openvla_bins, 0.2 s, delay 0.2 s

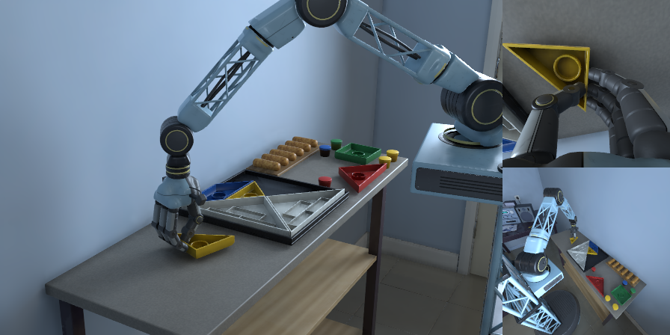R -182 182 1703, 0 94 35, -77 22 -60, 0, tips 0 -11 175, 30 10 178, 0 10 178, -30 10 178. Camera 805, 0 -94 -35

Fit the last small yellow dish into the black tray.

135 107 129 128 130 127 0 128 128 128 128 128 128 128 128 128 128 128 128
